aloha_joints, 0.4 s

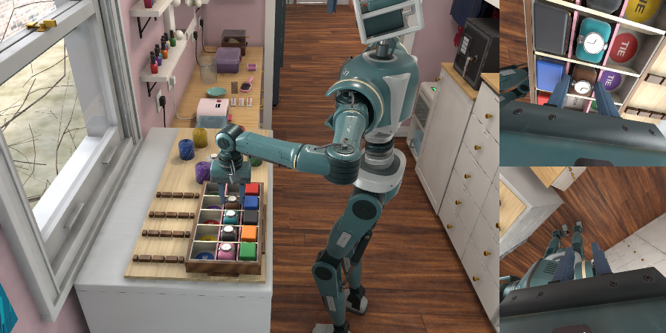R joints 169 45 -121 95 -36 116 -132, 289 -250 426, 1 0 -100, -1 -100 0, 30. L joints 85 106 -85 106 -88 91 -65, 282 551 65, 0 -1 -100, 91 42 -1, 44. Torso joints 489. Base. Camera -217 1388 843, 39 -73 -56, -89 -47 0
[1.486, 1.855, -1.478, 1.853, -1.539, 1.580, -1.137, 0.40, 2.951, 0.794, -2.107, 1.664, -0.620, 2.017, -2.297, 0.28, 0.489, 0.000, 0.000, 0.000]

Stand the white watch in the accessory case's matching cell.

[1.499, 1.848, -1.413, 1.850, -1.521, 1.656, -1.156, 0.39, 2.951, 0.794, -2.107, 1.664, -0.620, 2.017, -2.297, 0.28, 0.489, 0.000, 0.000, 0.000]
